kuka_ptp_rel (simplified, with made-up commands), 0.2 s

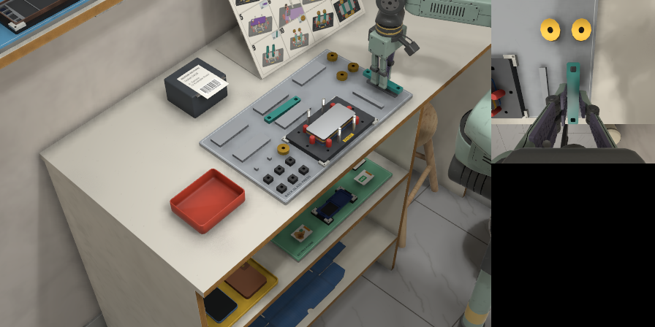R joints 86 107 -82 111 109 -91 26, 620 -214 903, 0 0 -100, -1 -100 0, 19. Torso joints 603. Base. Camera -127 984 2080, 50 -46 -73, -72 -69 -5

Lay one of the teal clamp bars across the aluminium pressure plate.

PTP_REL {A1 -1.27, A2 2.36, A3 2.53, A4 -0.05, A5 3.10, A6 -1.35, A7 2.14}
GRIP(13.4)
